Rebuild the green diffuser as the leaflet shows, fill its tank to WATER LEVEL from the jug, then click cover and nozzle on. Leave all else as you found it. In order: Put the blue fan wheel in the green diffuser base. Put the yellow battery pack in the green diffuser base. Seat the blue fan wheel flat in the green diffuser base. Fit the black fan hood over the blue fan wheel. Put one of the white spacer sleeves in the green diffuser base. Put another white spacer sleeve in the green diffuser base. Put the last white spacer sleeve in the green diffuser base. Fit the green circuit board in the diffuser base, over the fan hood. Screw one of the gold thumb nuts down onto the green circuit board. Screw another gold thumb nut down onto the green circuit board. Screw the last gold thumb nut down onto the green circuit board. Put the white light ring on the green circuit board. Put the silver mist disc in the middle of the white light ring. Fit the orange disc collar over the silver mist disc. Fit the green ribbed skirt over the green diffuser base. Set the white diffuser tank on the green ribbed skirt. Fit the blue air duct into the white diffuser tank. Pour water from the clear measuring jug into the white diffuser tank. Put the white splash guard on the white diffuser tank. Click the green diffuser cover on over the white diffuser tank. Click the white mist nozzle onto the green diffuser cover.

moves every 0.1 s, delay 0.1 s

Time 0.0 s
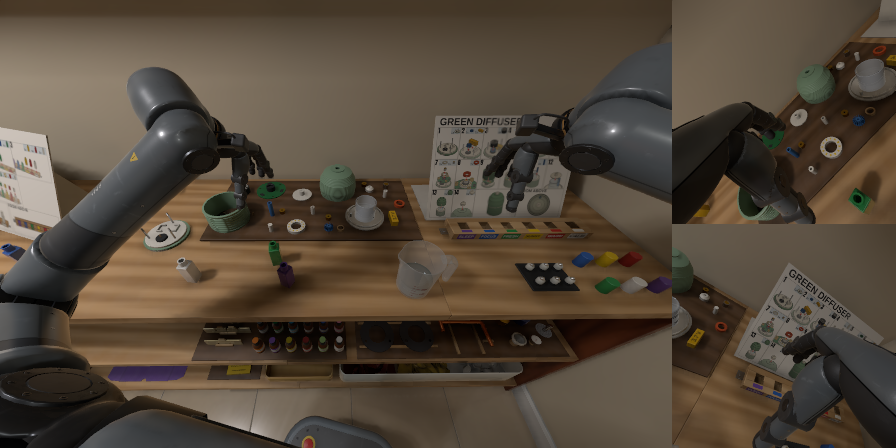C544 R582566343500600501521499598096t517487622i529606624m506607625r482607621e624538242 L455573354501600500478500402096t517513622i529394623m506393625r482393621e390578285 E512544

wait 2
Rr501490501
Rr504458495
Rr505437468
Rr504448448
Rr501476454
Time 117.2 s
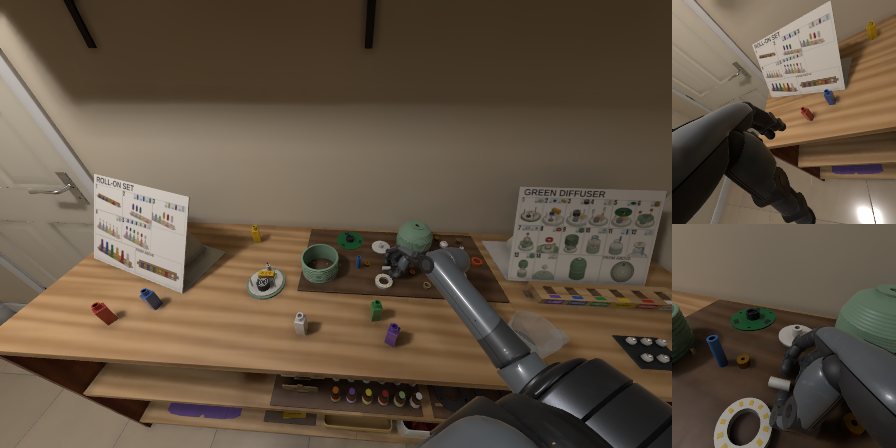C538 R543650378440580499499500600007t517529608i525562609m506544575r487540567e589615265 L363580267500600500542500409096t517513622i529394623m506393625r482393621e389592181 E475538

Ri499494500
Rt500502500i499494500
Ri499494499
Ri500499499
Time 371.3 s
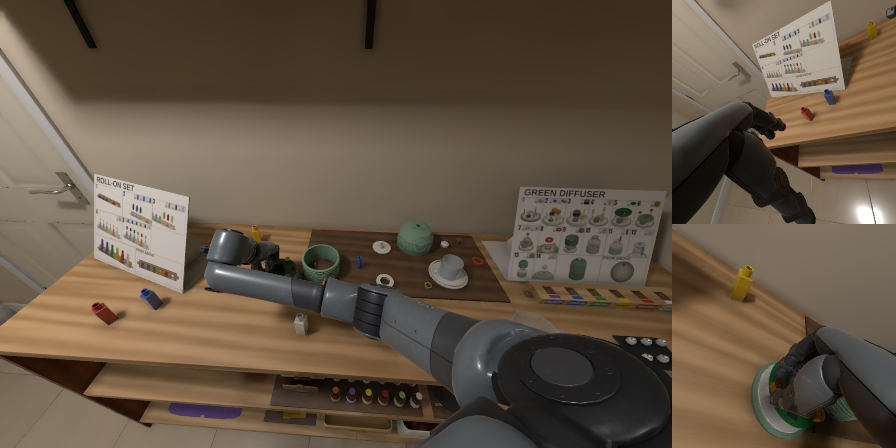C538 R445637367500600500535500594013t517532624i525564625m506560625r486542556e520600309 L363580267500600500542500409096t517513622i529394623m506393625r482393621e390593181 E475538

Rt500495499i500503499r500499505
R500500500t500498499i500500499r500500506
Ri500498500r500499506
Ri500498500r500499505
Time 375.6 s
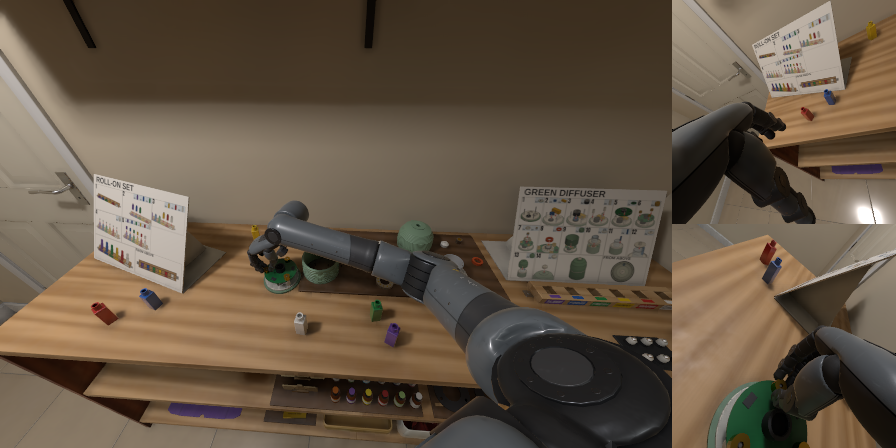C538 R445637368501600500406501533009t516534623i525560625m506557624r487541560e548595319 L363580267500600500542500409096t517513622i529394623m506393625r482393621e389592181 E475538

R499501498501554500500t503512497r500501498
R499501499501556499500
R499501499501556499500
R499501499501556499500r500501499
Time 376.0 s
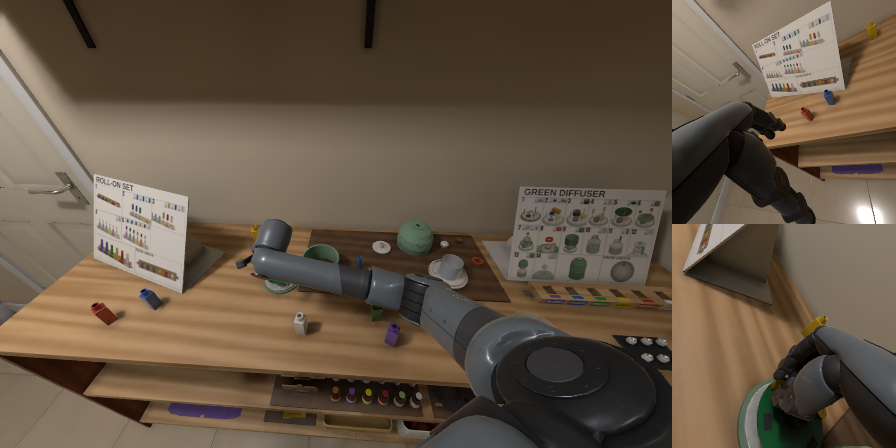C538 R445637368500600499460501592009t516533623i525560625m506557624r487542557e537603312 L363580267500600500542500409096t517513622i529394623m506393625r482393621e389593181 E475538

R500501499501557499500e449496489
R500501499501548498500
R500500499501525498500
R500500499
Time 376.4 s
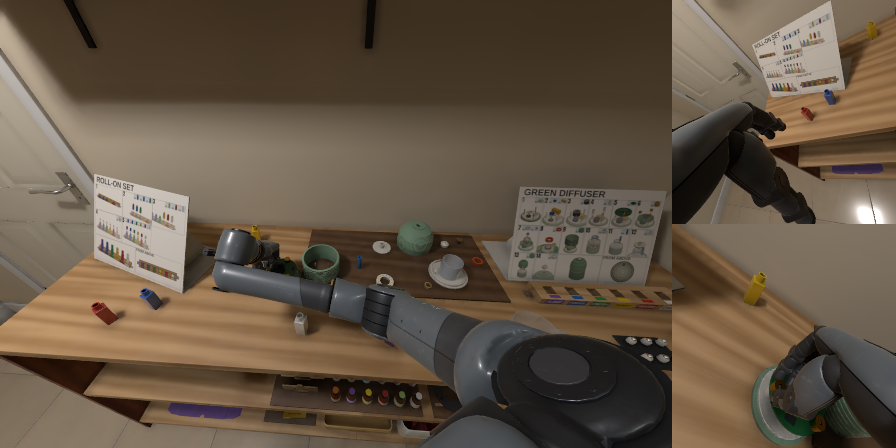C538 R445637368500600500532500595009t517533623i525560625m506557624r486543556e520601308 L363580267500600500542500409096t517513622i529394623m506393625r482393621e390593181 E475538

Rt502511497i499494498m500495498
Rt502509497i500495498m500497498
Rt501505499i500497499m500498499
Rt500501500i500499500m500499500
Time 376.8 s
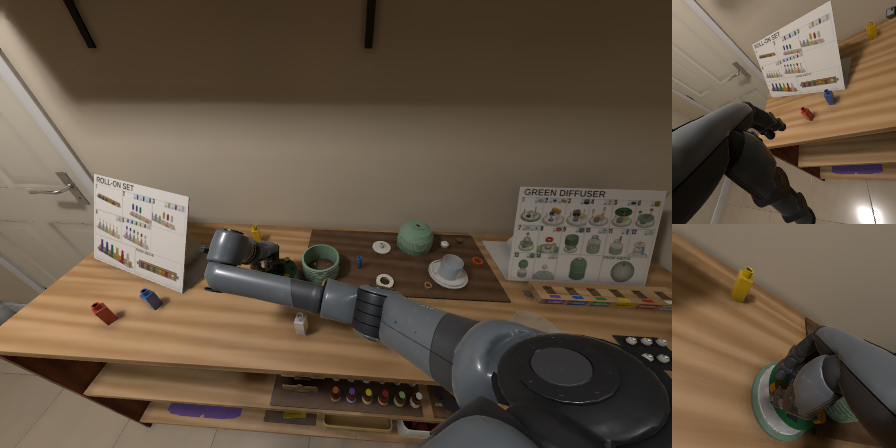C538 R445637367500600501534499594009t517533623i525560625m506557625r486543556e520601308 L363580267500600500542500409096t517513622i529394623m506393625r482393621e389593181 E475538

Rt500499500i500501500m500501500
Rt500499500i500501500
Rt500498500i500502500m500502500
Rt500497500i500502500m500502500
Rt500496500i500504500m500504500
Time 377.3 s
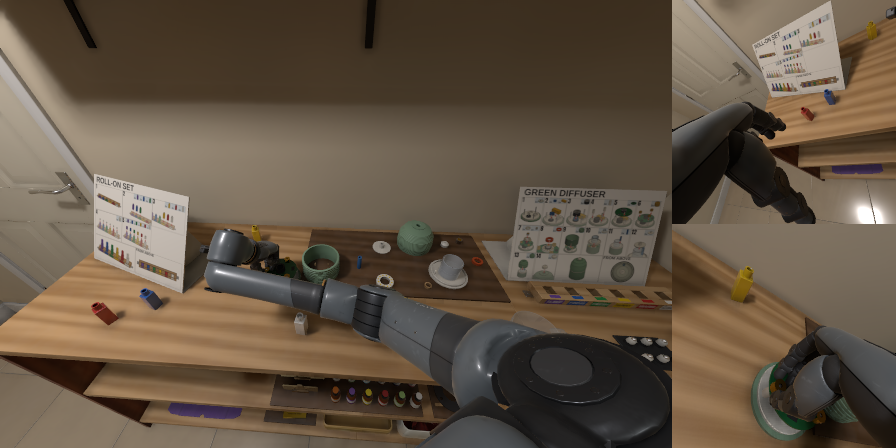C538 R445637367501600500534499594014t517531624i525563625m506559625r486543556e520601308 L363580267500600500542500409096t517513622i529394623m506393625r482393621e390593181 E475538

Rt500498500i500503500
Ri500501500m500504500r500499505
Rt500501500r500497506
Rr500498507
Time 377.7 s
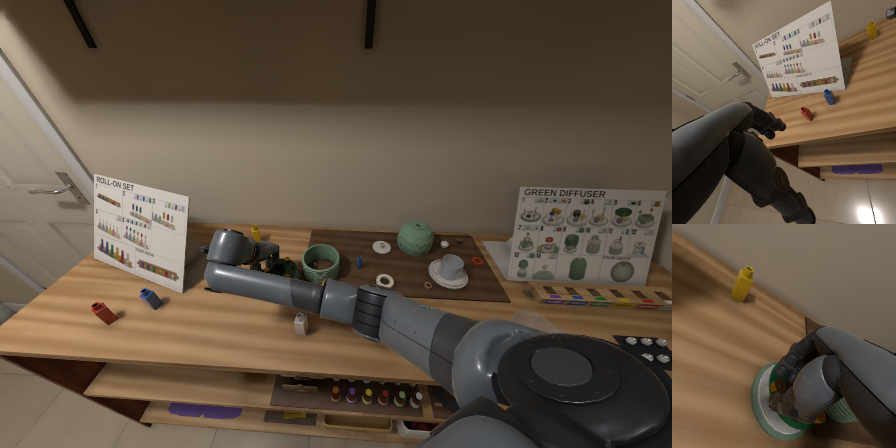C538 R445637367501600500534499594020t516528624i525565625m506564625r487541560e520601308 L363580267500600500542500409096t517513622i529394623m506393625r482393621e390593181 E475538

Rr500499505
R500499500499492500500r500500504
R500497500499470500500e531504510
R501497501499451501500
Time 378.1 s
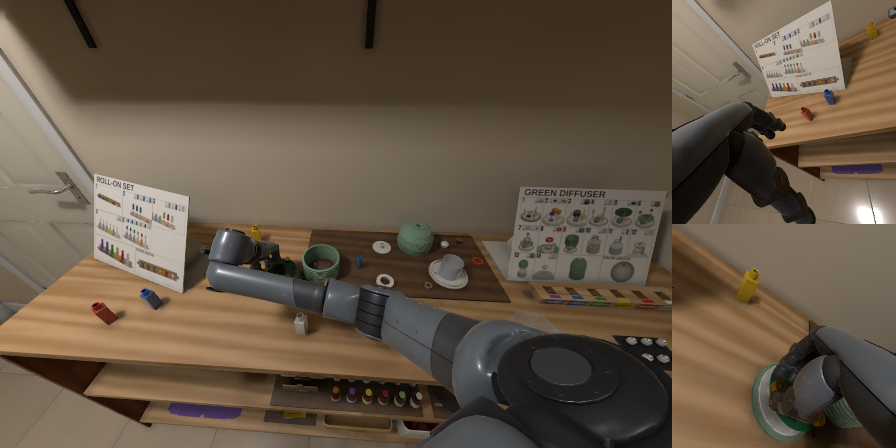C538 R445637367501600500523500597019t517529624i525565625m506564625r487540566e521601309 L363580267500600500542500409096t517513622i529394623m506393625r482393621e390593181 E475538

R502497500499445501500
R502496500500444501500e545493513
R500498500500444501500e538485515
R500499501499445501500
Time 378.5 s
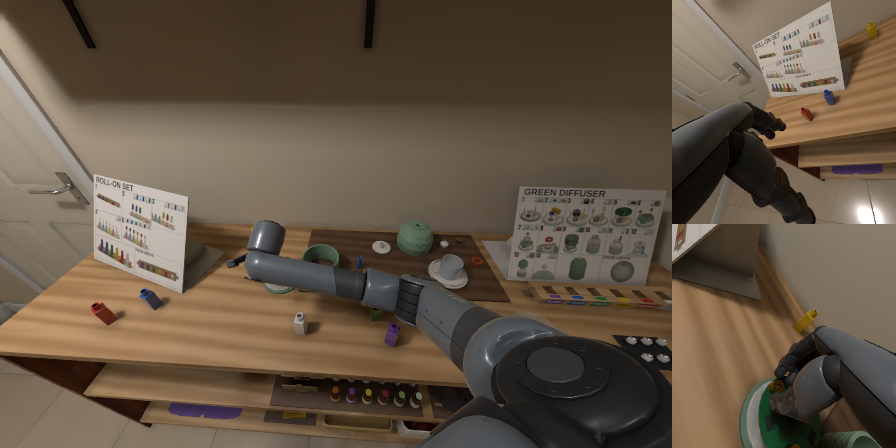C538 R445636367501600500444500583019t517529624i525565625m506564625r487540566e541601314 L363580267500600500542500409096t517513622i529394623m506393625r482393621e389593181 E475538

R500499502499446501500
R500498502499449501500
R501498502499450501500
R500498502498451501500
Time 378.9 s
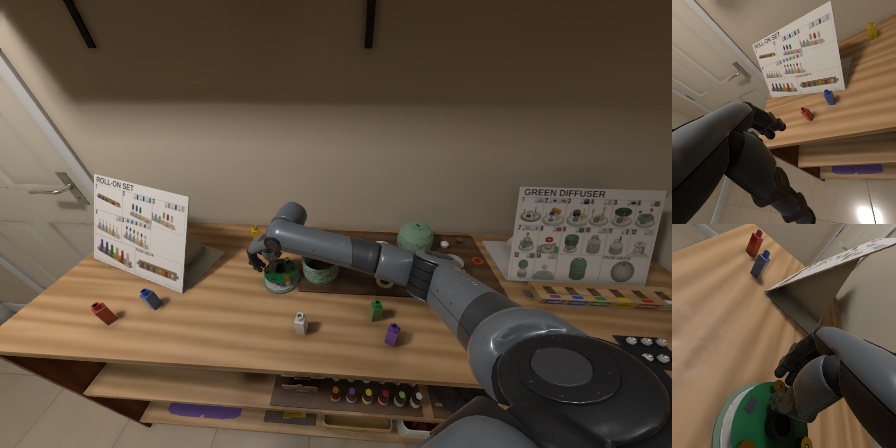C538 R445636368502600501400501508019t517530624i525565625m506564625r487540566e546588323 L363580267500600500542500409096t517513622i529394623m506393625r482393621e389593181 E475538

R500499502498454501500t500499500
R500500502499458501500
R500501502499462501500
R499502500499477501500
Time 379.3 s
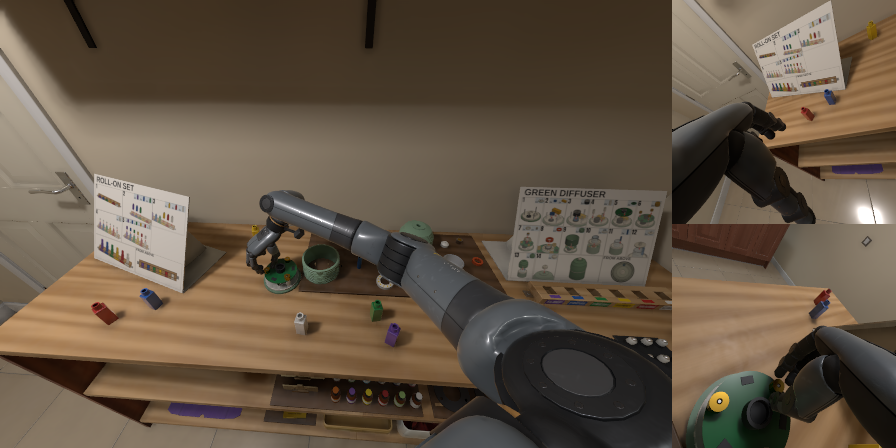C538 R445636369500600500416500446019t517529624i525565625m506564625r487540566e527580324 L363580267500600500542500409096t517513622i529394623m506393625r482393621e390593181 E475538

R499502499
hold
hold
R501501500
